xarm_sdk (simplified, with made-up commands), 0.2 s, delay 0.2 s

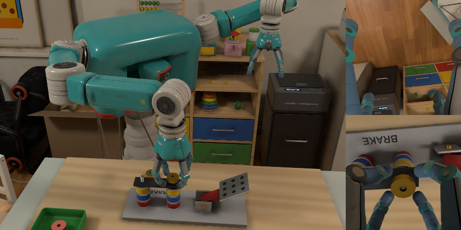R 608 -205 107, 0 0 -100, 100 6 0, 40, tips 0 -27 123, 27 0 123, 0 27 123, -27 0 123. L 353 322 182, 0 0 -100, 0 -100 0, 126, tips 0 73 123, 73 0 123, 0 -73 123, -73 0 123. Camera 1215 -562 684, -75 44 -50, 52 86 -2
right.set_servo_cartesian([608.0, -205.2, 106.8, 179.9, 0.2, 93.6])
right.set_gripper_position(272)
right.move_thumb(0.0, -26.8, 122.8)
right.move_index(26.7, 0.0, 122.9)
right.move_middle(0.0, 27.0, 122.7)
right.move_ring(-27.0, 0.0, 123.3)
left.set_servo_cartesian([352.7, 322.1, 181.8, -180.0, 0.2, 0.0])
left.set_gripper_position(850)
left.move_thumb(0.0, 72.7, 123.1)
left.move_index(72.8, 0.0, 123.1)
left.move_middle(0.0, -72.8, 123.1)
left.move_ring(-72.8, 0.0, 123.1)

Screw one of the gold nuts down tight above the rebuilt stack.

right.set_servo_cartesian([608.5, -205.6, 107.4, 180.3, 0.0, 144.9])
right.move_thumb(0.0, -26.9, 122.8)
right.move_index(27.0, 0.0, 123.0)
right.move_middle(0.0, 26.4, 122.6)
right.move_ring(-26.8, 0.0, 123.4)
left.set_servo_cartesian([352.7, 322.0, 182.1, -180.0, 0.1, 0.0])
